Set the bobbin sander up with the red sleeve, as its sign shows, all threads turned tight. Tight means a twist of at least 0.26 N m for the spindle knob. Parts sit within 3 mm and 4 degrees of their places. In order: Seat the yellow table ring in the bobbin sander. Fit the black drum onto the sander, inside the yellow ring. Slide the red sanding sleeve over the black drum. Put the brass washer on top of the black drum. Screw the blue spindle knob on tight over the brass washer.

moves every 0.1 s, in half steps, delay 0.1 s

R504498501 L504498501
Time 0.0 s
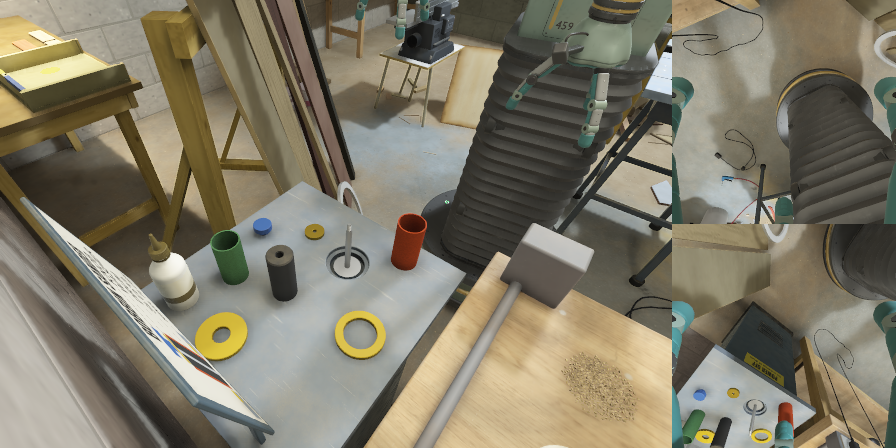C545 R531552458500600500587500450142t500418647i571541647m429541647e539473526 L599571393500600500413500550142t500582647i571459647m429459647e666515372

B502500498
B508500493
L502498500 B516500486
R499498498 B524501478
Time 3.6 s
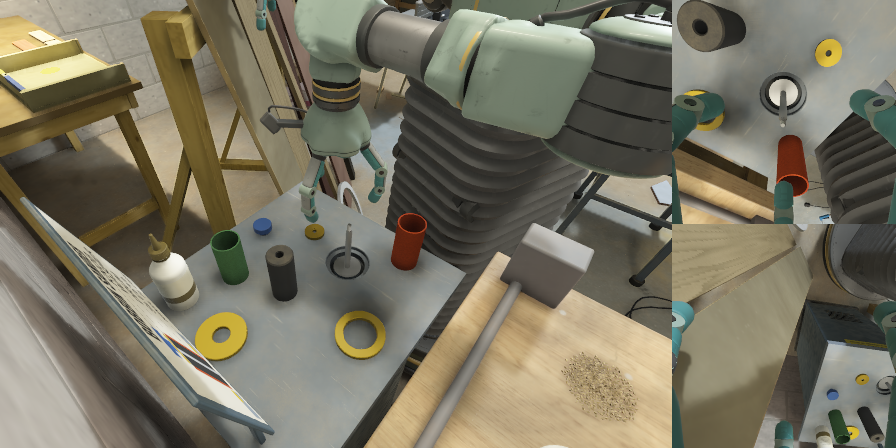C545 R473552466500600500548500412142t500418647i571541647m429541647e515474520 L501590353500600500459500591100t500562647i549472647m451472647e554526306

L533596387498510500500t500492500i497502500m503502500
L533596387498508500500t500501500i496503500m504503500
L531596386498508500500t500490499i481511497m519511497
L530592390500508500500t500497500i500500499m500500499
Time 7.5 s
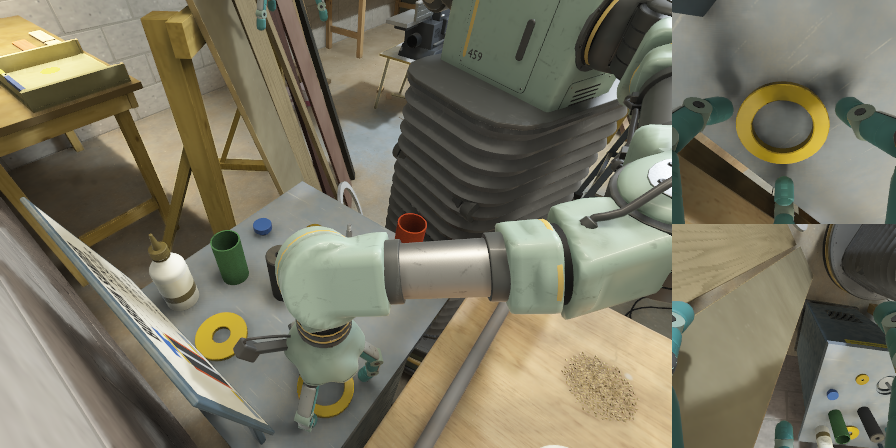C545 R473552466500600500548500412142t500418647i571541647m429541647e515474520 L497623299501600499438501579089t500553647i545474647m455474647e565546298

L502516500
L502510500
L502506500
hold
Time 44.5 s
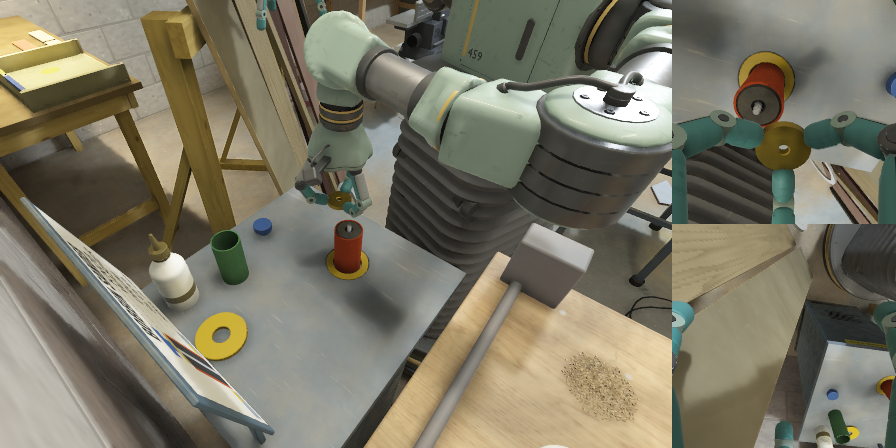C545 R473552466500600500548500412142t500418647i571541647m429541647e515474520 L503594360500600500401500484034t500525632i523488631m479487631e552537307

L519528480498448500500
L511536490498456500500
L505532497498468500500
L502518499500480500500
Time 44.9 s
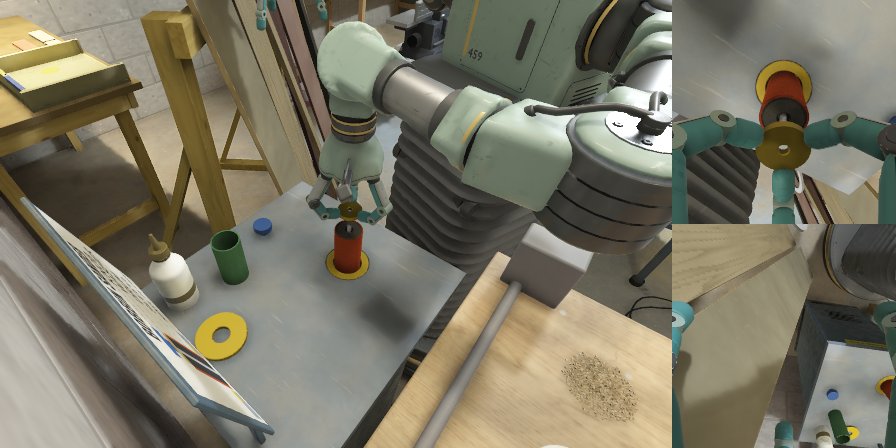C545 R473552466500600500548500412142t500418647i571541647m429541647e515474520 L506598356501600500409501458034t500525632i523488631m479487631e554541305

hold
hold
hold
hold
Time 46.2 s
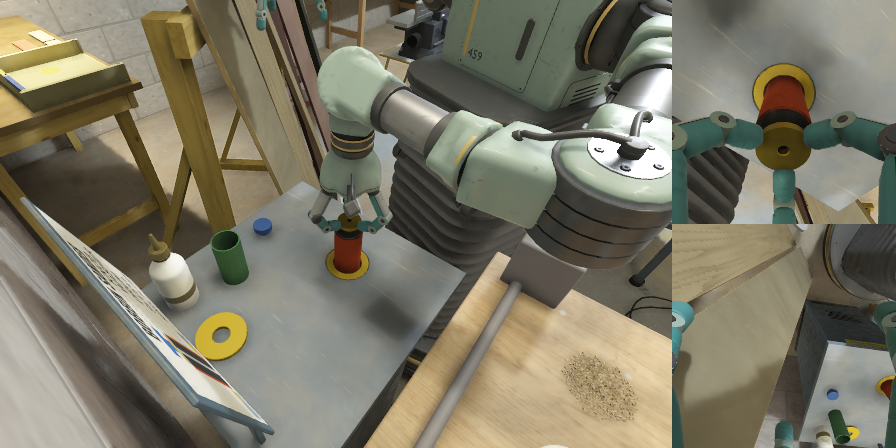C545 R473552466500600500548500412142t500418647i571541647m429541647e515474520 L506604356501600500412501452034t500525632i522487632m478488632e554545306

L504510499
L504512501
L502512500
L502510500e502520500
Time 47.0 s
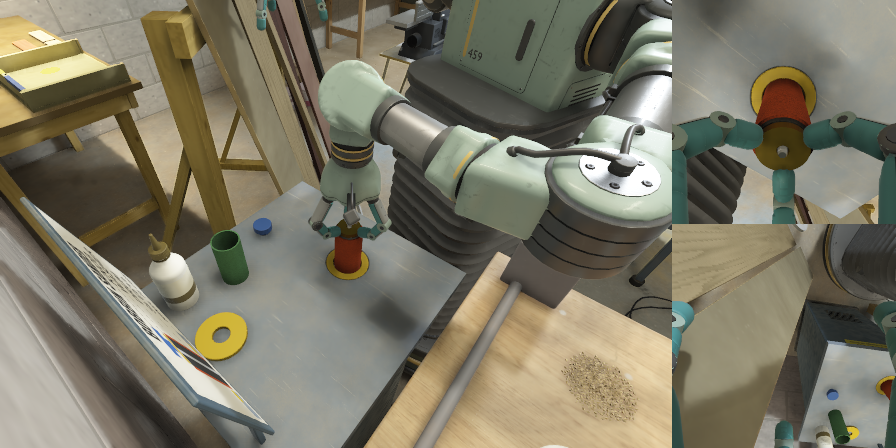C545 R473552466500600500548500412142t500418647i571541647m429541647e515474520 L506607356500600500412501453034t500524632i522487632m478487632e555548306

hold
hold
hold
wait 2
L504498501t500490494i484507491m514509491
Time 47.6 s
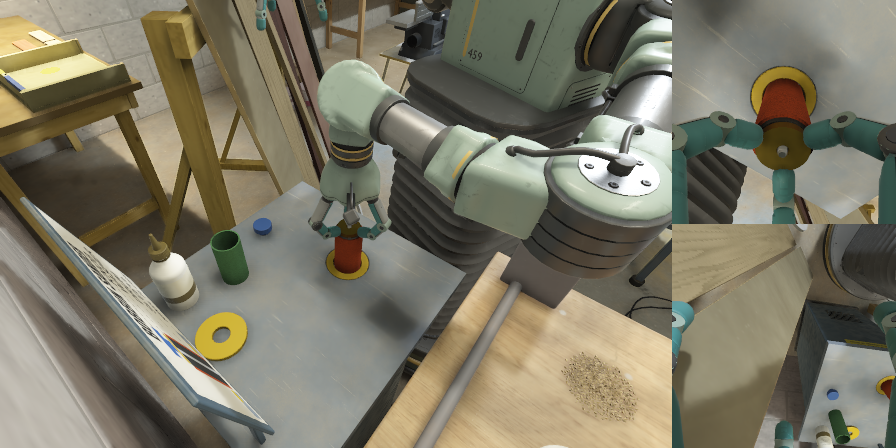C545 R473552466500600500548500412142t500418647i571541647m429541647e515474520 L506607356501600500412501453034t500524632i522487632m478487632e555548306

Lt500500499i499500500m501500500
Lt500502500i501499500m499499500
Lt500503500i502499500m498499500
Lt500503500i503498500m497498500
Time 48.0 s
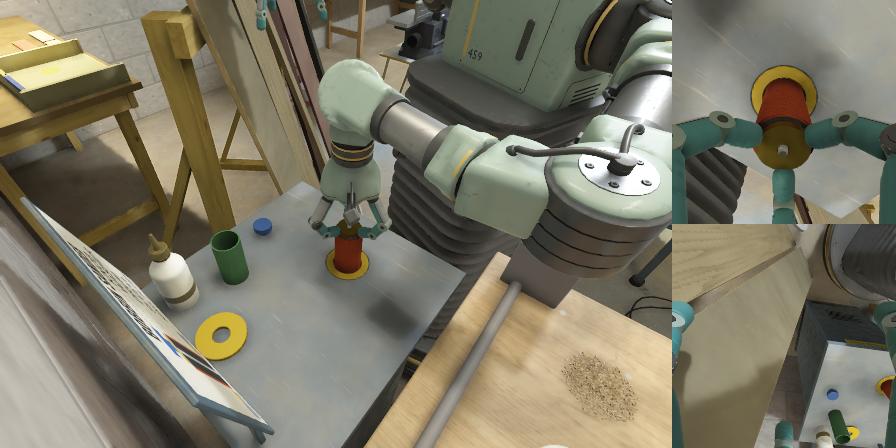C545 R473552466500600500548500412142t500418647i571541647m429541647e515474520 L506607356501600500412501453038t500527632i524486632m477487632e555548306

Lt500506500i504497501m495497500
L502498499t500504500i504498501m496498500
Lt500502501i502499500
hold
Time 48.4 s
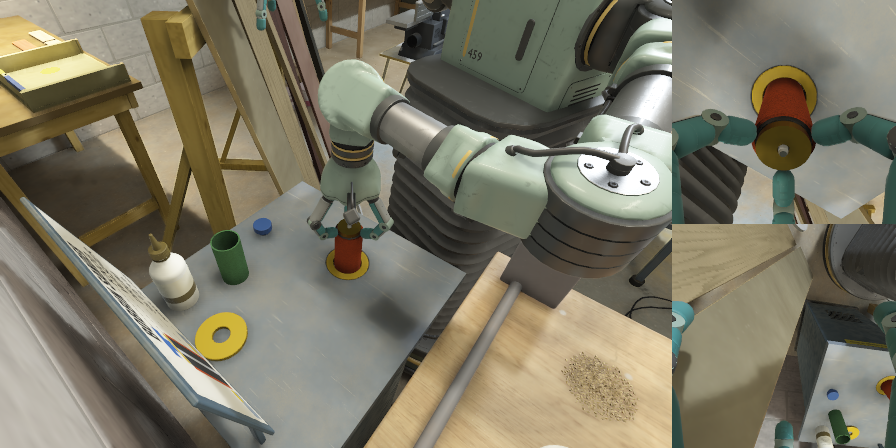C545 R473552466500600500548500412142t500418647i571541647m429541647e515474520 L506607356501600500412501453048t500532632i528484633m473484632e555548306

hold
L502492499
L502484499
L502470500502496500500
L498458501502490500500
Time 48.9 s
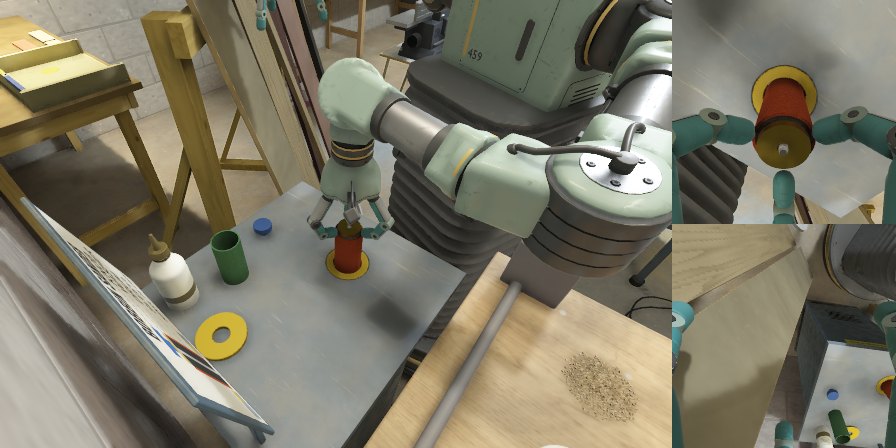C545 R473552466500600500548500412142t500418647i571541647m429541647e515474520 L506605356501600500412501452048t500532633i528484633m473484632e555547306

L488456505500478500500
L474460512500466500500
L455472522500456500500
L437486529500450502500
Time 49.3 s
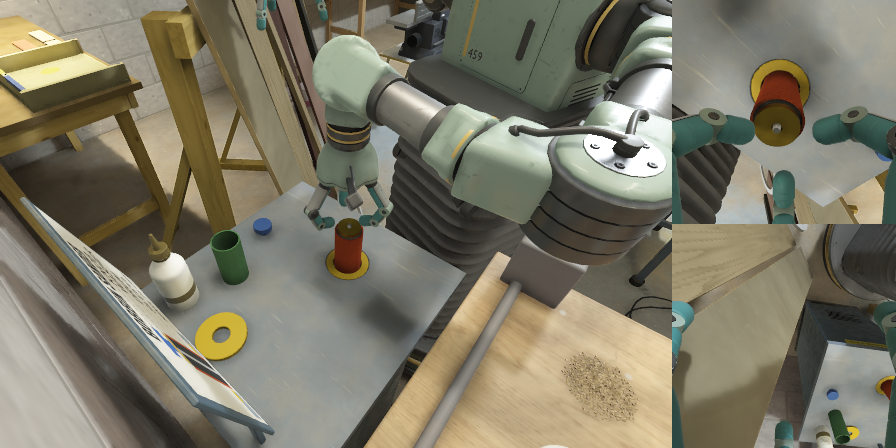C545 R473552466500600500548500412142t500418647i571541647m429541647e515474520 L503599358501600501420501440048t500532633i528484633m473484632e552544308

L423500536500448502500
L415512540500448502500
L413518542500448500500
L413524542500446500500
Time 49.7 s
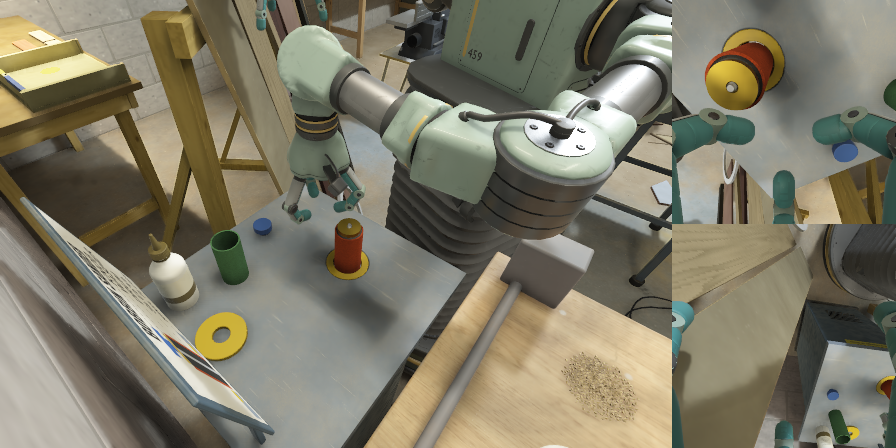C545 R473552466500600500548500412142t500418647i571541647m429541647e515474520 L490600364500600501440501420048t500532633i528484633m473484632e543546317

L414528540500446502500
L415532540500446502500
L416536538500446502500
L420540538500446502500
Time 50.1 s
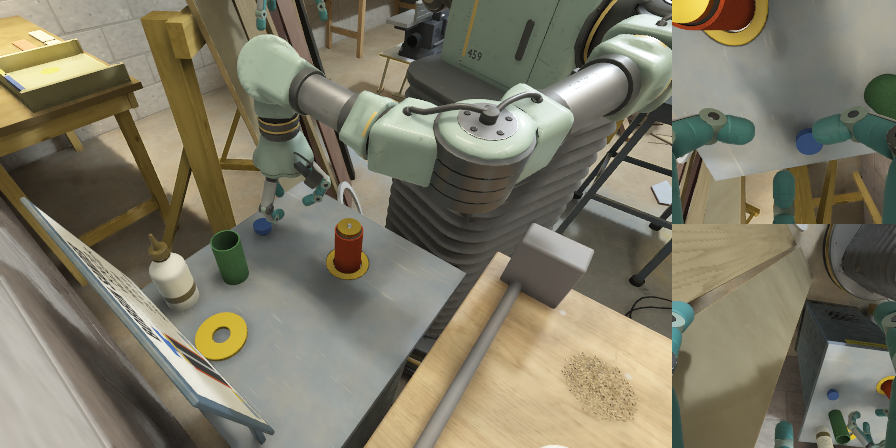C545 R473552466500600500548500412142t500418647i571541647m429541647e515474520 L476605370500600501466501406048t500532633i528484633m473484632e534549330

L428546533500446502500
L439552530500446502500
L458554520500448502500
L476554513500450502500
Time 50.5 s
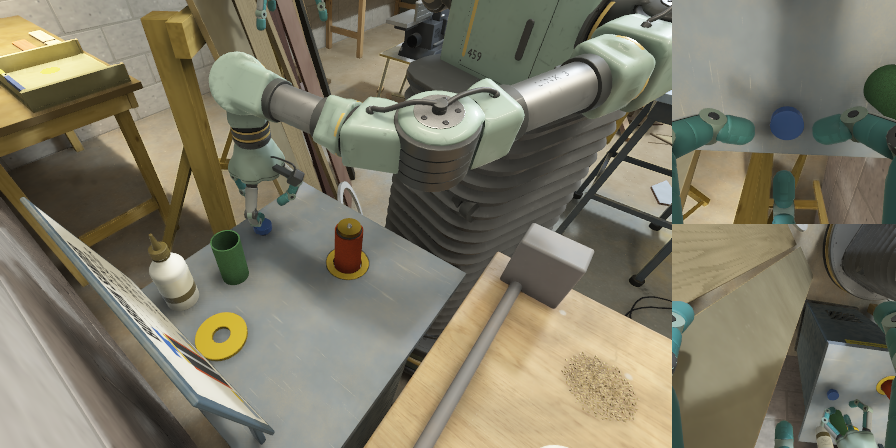C545 R473552466500600500548500412142t500418647i571541647m429541647e515474520 L465613375500600501494501400048t500532633i528484633m473484632e528554343

L491544504498460501500e497526528
L500532502500470502500e498516514
Le498506508
L504506501500492500500
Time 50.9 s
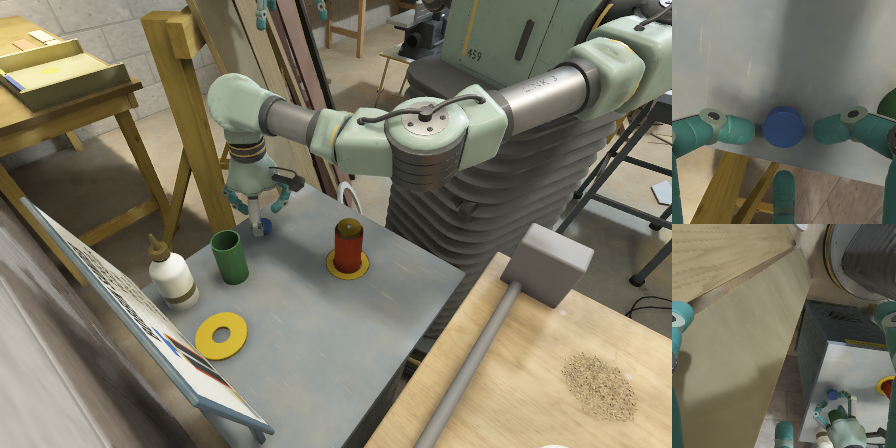C545 R473552466500600500548500412142t500418647i571541647m429541647e515474520 L464619376500600500513500401048t500532633i528484633m473484632e528557346

hold
L502498499
L502498499
hold
hold
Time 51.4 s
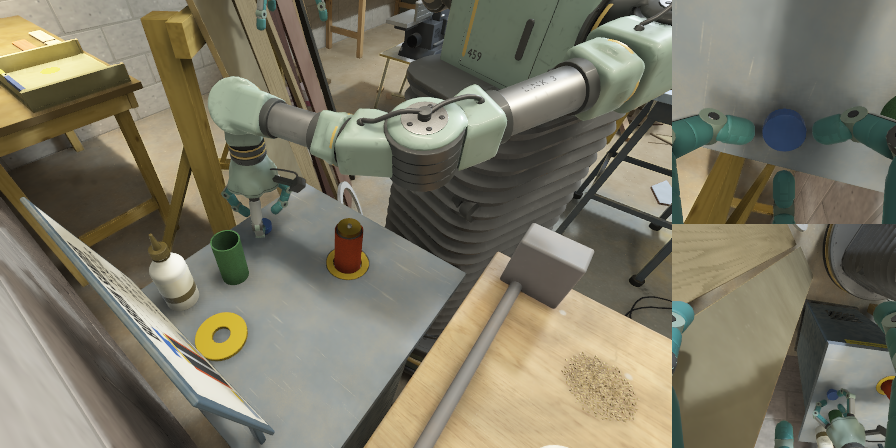C545 R473552466500600500548500412142t500418647i571541647m429541647e515474520 L464620376500600500514500401048t500532633i528484633m473484632e528557346

L502500499
L502502499
L504506499
L504510501
L504510501
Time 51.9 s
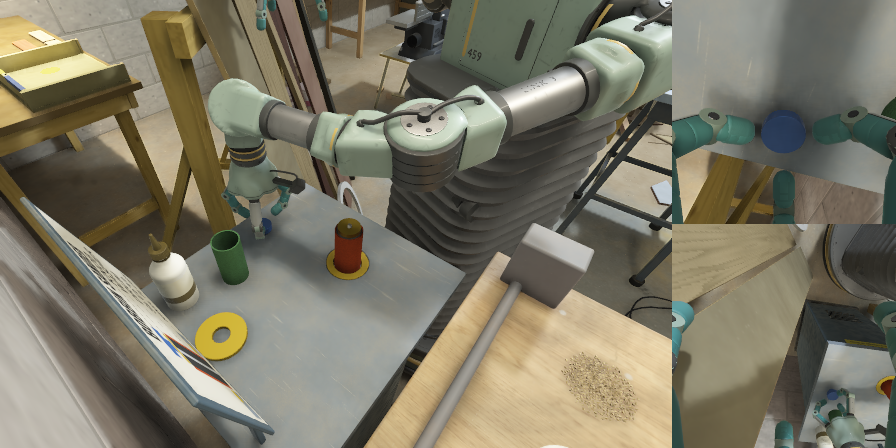C545 R473552466500600500548500412142t500418647i571541647m429541647e515474520 L464621376500600500514500401048t500532633i528484633m473484632e528558346

L502512499
L502510499
L502510499
L504510501
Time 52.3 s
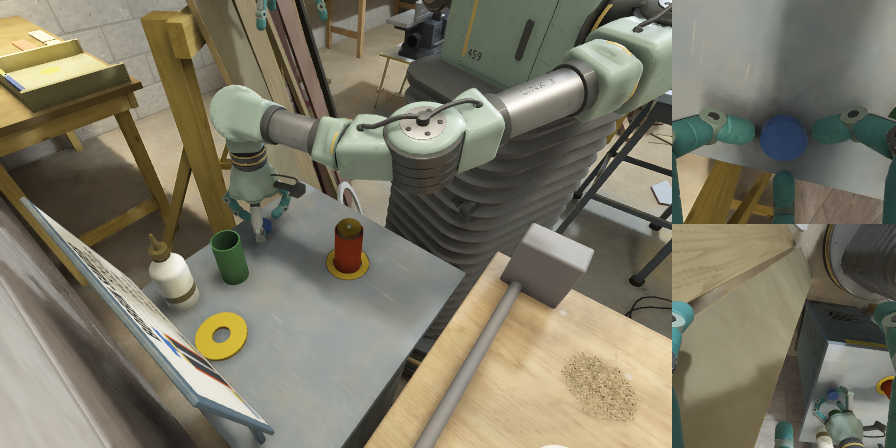C545 R473552466500600500548500412142t500418647i571541647m429541647e515474520 L464623376500600500514500401048t500532633i528484633m473484632e528559347

L504510501
L504510501
L502508499
L502506499
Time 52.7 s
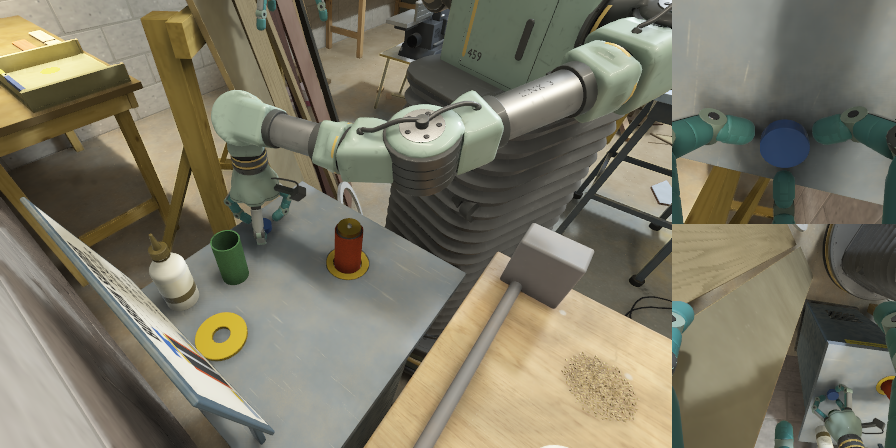C545 R473552466500600500548500412142t500418647i571541647m429541647e515474520 L464625376500600500514500401048t500532633i528484633m473484632e528561347

hold
hold
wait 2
Lt500492500i493504500m507504500
Lt500489500i490506500m510506500
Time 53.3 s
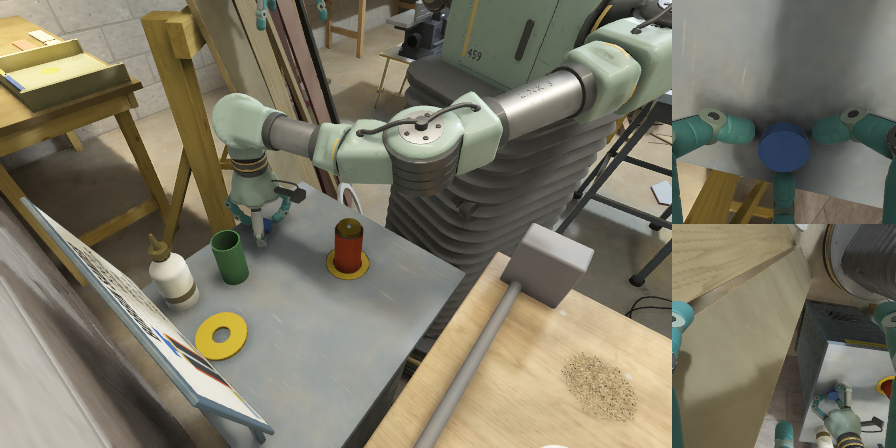C545 R473552466500600500548500412142t500418647i571541647m429541647e515474520 L464626376500600500514500401047t500531633i528484633m473484632e528561348

Lt500494500i490506500
Li498501500m504503500
Lt500495496i493504495m507504495
Lt500488493i485508489m515508489
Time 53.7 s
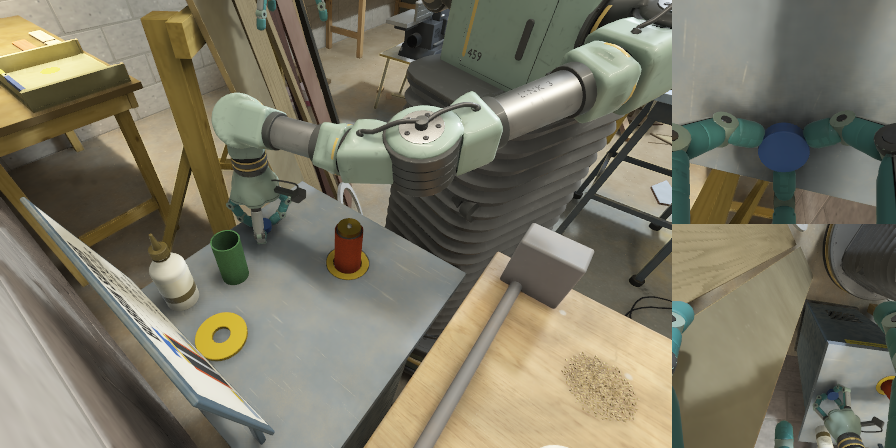C545 R473552466500600500548500412142t500418647i571541647m429541647e515474520 L464626376500600500514500401033t500525633i522488634m479488634e528561348

Lt500484490i479512484m521511484
hold
Li480512486m519511486
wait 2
L504482499
L507466498500498500500
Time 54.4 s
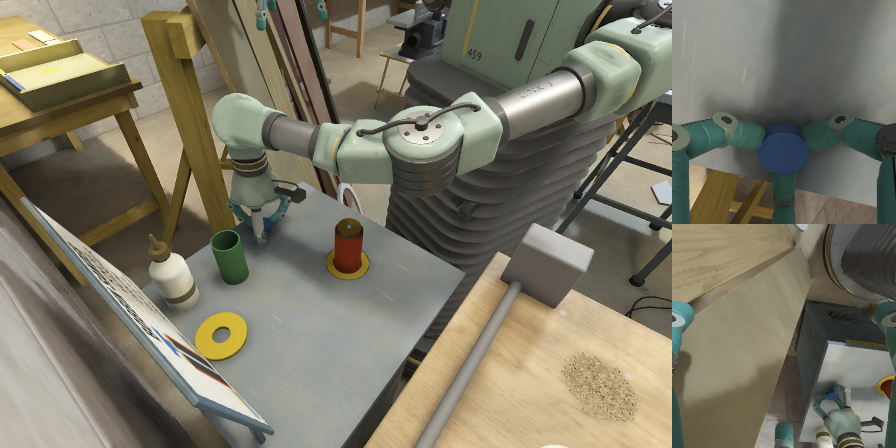C545 R473552466500600500548500412142t500418647i571541647m429541647e515474520 L464626376500600500514500401031t500523632i521488632m480488632e528561347

L523438489500490500500
L546416481500480500500
L574404467500468500500
L596404456500460500500
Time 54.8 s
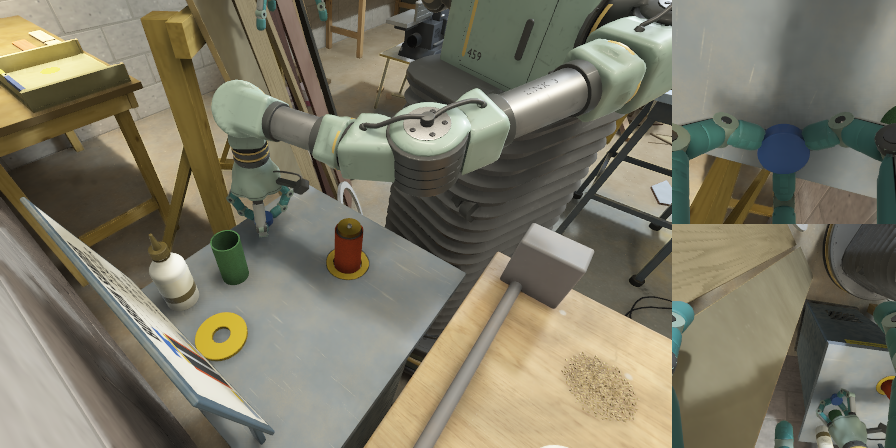C545 R473552466500600500548500412142t500418647i571541647m429541647e515474520 L467617374500600500520500402031t500523632i521488632m480488632e531556339

L612410448500454500500
L621416444500450500500
L626422443500450498500
L626428443500450498500
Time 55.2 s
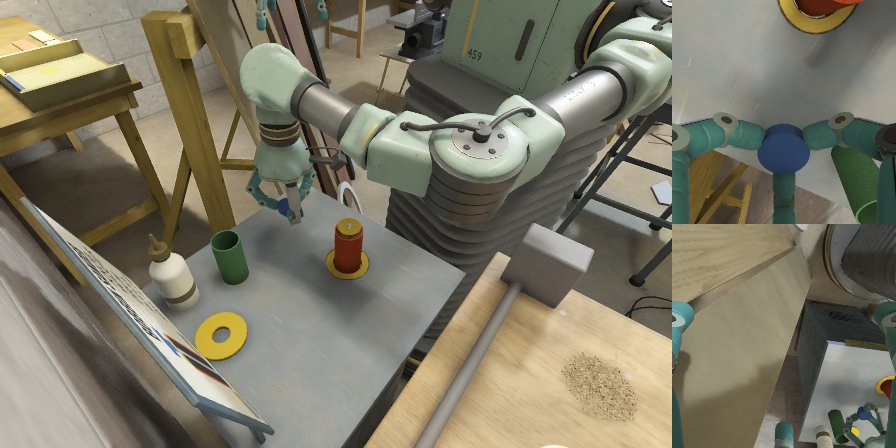C545 R473552466500600500548500412142t500418647i571541647m429541647e515474520 L484603367499600499543500410031t500523632i521488632m480488632e540552321

L621444446500450498500e573482415
L610464449500450498500e573492426
L584488462500456498500
L553508476500464498500
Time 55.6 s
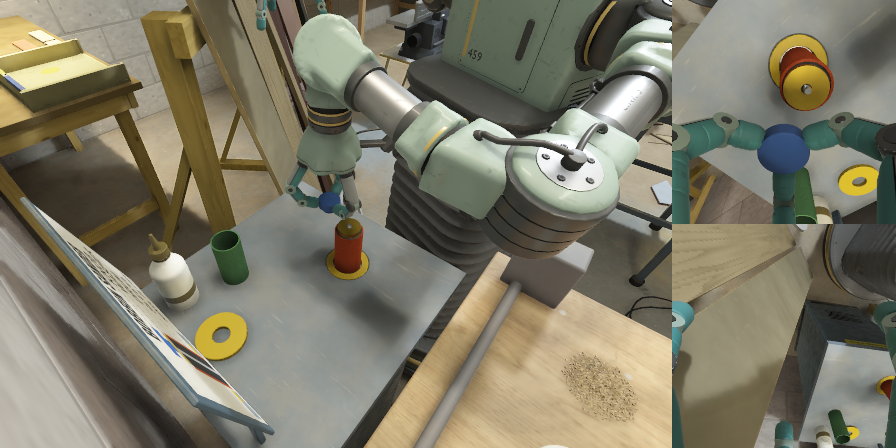C545 R473552466500600500548500412142t500418647i571541647m429541647e515474520 L501595358499600499565500424031t500523632i521488632m480488632e552550309

L528514488
L511510497500488500500
hold
hold
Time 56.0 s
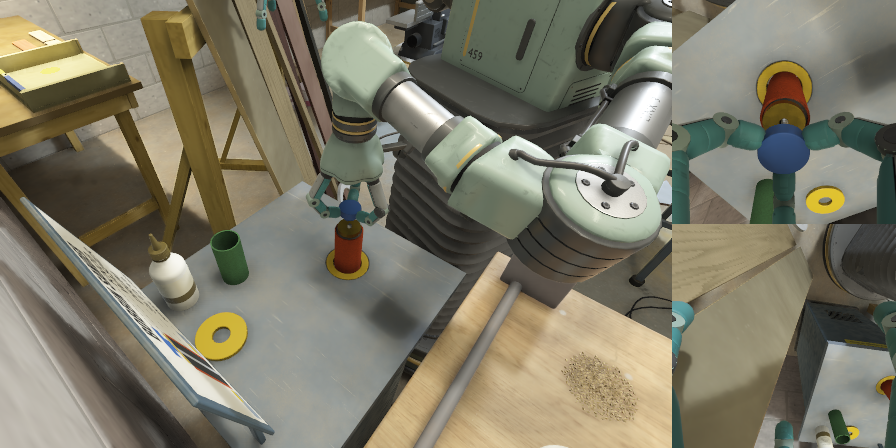C545 R473552466500600500548500412142t500418647i571541647m429541647e515474520 L506597356500600500574500433031t500523632i521488632m480488632e554552307

hold
hold
L502502499
L502506499
L505510497
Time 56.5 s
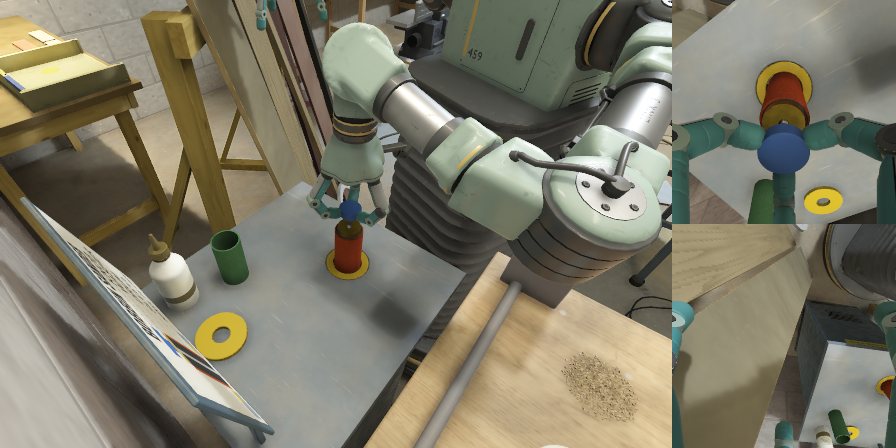C545 R473552466500600500548500412142t500418647i571541647m429541647e515474520 L506597356500600500575500433031t500523632i521488632m480488632e554552307

L505512497
L505514497
L502514499
L502514500
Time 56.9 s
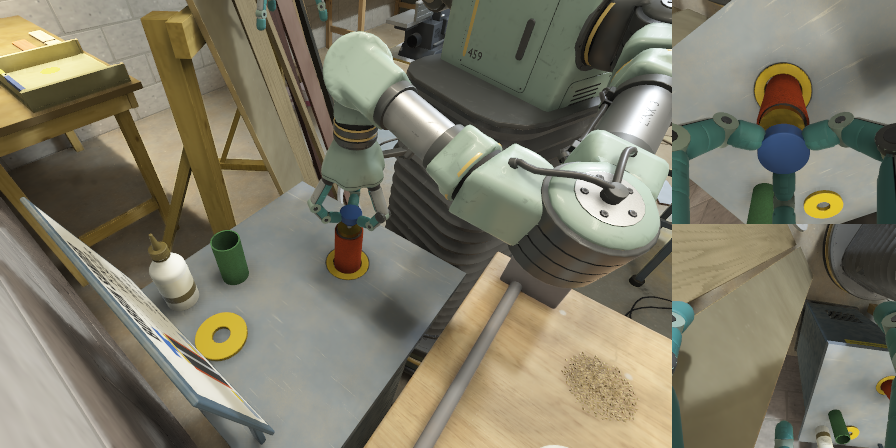C545 R473552466500600500548500412142t500418647i571541647m429541647e515474520 L507600356500600500575500433031t500523632i521488632m480488632e555554307

L502512500
L502508500
hold
L504504499502500499500i481513486m519512486
hold
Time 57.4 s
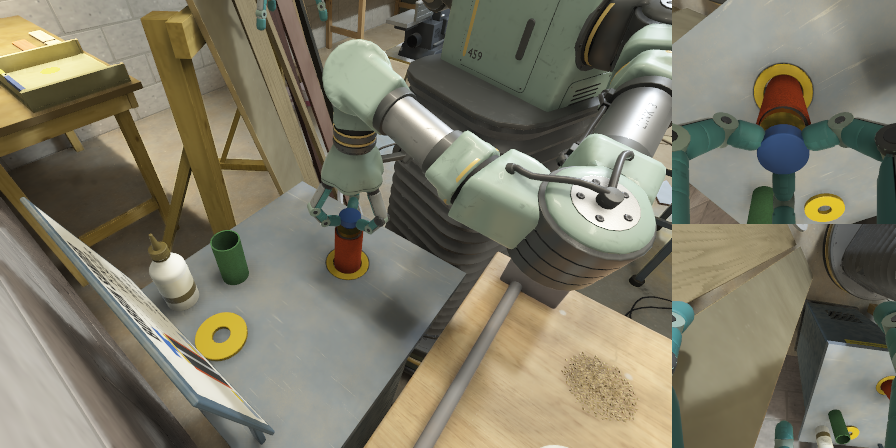C545 R473552466500600500548500412142t500418647i571541647m429541647e515474520 L506601356500600500575500433031t500523632i521488632m480488632e555555307

hold
L504502499500500500500
L504502499500506500500
L504502499500544500500
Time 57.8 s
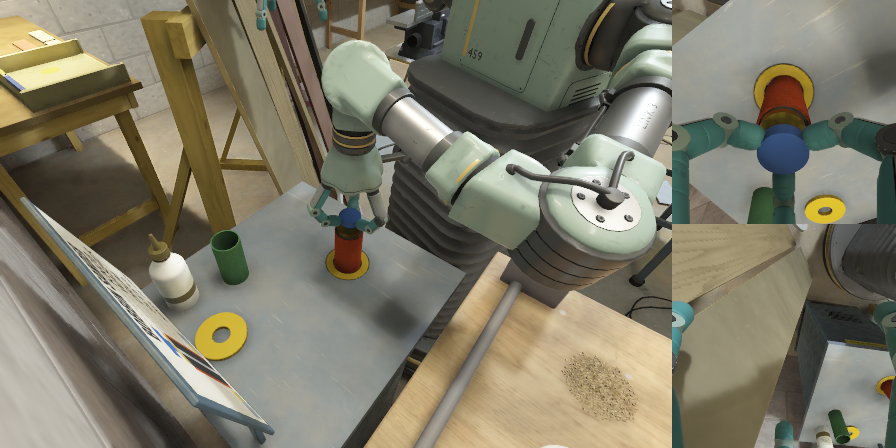C545 R473552466500600500548500412142t500418647i571541647m429541647e515474520 L506601356500600500574500433031t500523632i521488632m480488632e555555307

L504502499500586500500
L504502499500622500500
L504502499500638500500
L504502499500644500500
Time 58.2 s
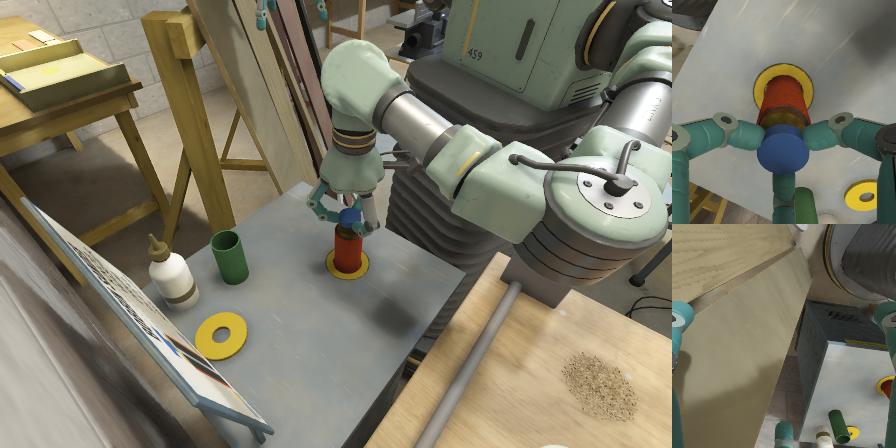C545 R473552466500600500548500412142t500418647i571541647m429541647e515474520 L506601356500600500532500405031t500523632i521488632m480488632e555550306

L504502499500646500500
L504502499500648500500
L504502499500648498500
L504502499500648498500
